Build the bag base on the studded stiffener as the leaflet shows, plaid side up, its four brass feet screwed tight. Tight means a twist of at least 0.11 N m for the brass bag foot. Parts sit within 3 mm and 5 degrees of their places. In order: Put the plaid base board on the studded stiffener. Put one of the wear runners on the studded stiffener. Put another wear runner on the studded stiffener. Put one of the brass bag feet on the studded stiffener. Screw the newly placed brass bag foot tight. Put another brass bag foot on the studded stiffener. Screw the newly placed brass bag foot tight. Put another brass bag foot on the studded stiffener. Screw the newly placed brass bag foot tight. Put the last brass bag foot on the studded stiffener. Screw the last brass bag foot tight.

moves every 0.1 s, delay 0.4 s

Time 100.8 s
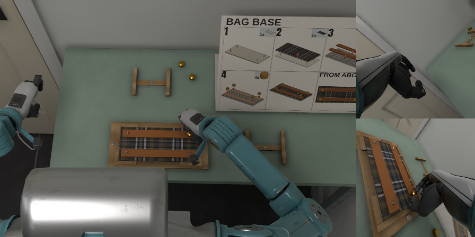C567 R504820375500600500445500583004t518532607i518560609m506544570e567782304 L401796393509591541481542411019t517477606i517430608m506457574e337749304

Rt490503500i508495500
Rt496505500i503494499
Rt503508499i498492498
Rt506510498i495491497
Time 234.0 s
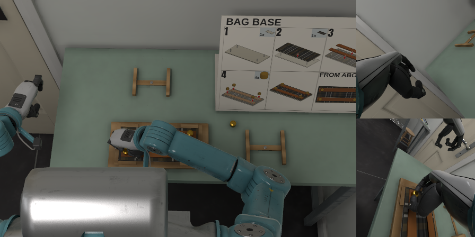C567 R458820362500600500411500545005t519532607i518560608m507545569e546781323 L401796393509591541481542411019t517477606i517430608m506457574e337749304

Rt489503500i510496500
Rt494503500i505495500
Rt500506499i499493498
Rt505509498i495491497
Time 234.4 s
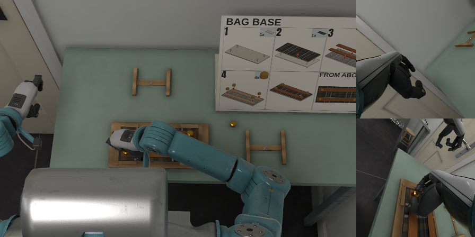C567 R458820362500600500411500545010t516530606i520565608m507545569e546782323 L401796393509591541481542411019t517477606i517430608m506457574e337749304

Rt506509498i495491497
Rt506506498i496493497
Rt507505498
Rt508505497i496494496
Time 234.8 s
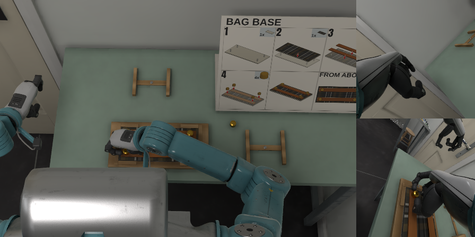C567 R458820362500600500411500545003t507534606i528559607m507545569e546782323 L401796393509591541481542411019t517477606i517430608m506457574e337749304

Rt508506497i495494496
Rt508506496i495494496
Rt507507496i495493496
Rt507507496
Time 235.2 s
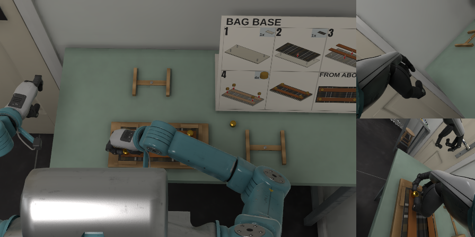C567 R458820362500600500411500545001t509535607i527558608m507545569e546781323 L401796393509591541481542411019t517477606i517430608m506457574e337749304

Ri498492496
hold
Rt501499499i499502499
Rt501497499i499505499
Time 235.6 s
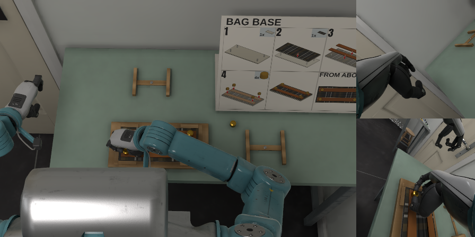C567 R458820362500600500411500545004t515533607i521560608m507545569e546781323 L401796393509591541481542411019t517477606i517430608m506457574e337749304

Rt500497500i500505500
Rt496499500i504502500
Rt491501500i509499500
Rt488502500i511496500
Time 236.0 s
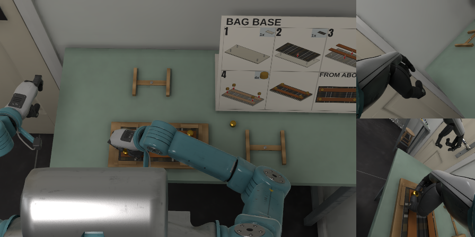C567 R458820362500600500411500545005t519532607i518560608m507545569e546781323 L401796393509591541481542411019t517477606i517430608m506457574e337749304

Rt491503500i507495500
Rt497505499i501494499
Rt503508499i496492498
Rt506510498i495491497
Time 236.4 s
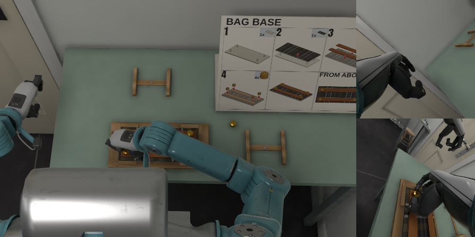C567 R458820362500600500411500545009t515530606i522564608m507545569e546782323 L401796393509591541481542411019t517477606i517430608m506457574e337749304

Rt507506499
Rt507506498i496494497
Rt507505497i495494496
Rt507505496
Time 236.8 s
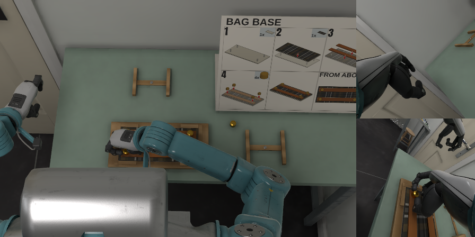C567 R458820362500600500411500545001t507535606i527558607m507545569e546782323 L401796393509591541481542411019t517477606i517430608m506457574e337749304

Rt507506496i495494496
Rt508507496
Ri496493496
Rt507507496
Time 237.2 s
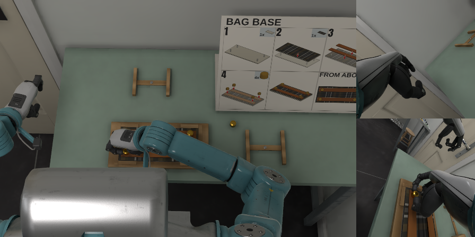C567 R458820362500600500411500545001t510535607i526558608m507545569e546781323 L401796393509591541481542411019t517477606i517430608m506457574e337749304

hold
Rt502499499i500501499
Rt501498499i500504499
Rt500497500i499505500
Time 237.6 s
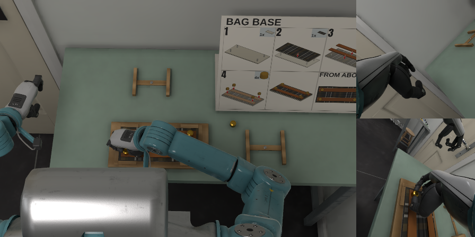C567 R458820362500600500411500545004t516533607i520560609m507545569e546781323 L401796393509591541481542411019t517477606i517430608m506457574e337749304

Rt497498500i502503500
Rt492500500i506500500
Rt488502500i510497500
Rt489503500i509496500
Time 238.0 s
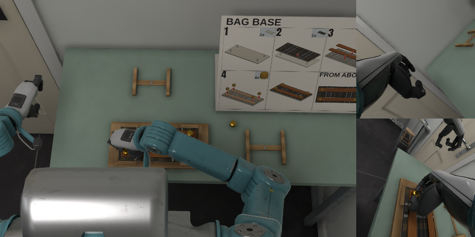C567 R459820362500600500411500545007t519532606i518562608m507545569e546782323 L401796393509591541481542411019t517477606i517430608m506457574e337749304

Rt495504500i504495500
Rt502507498i499492498
Rt506509498i495490497
Rt507507498
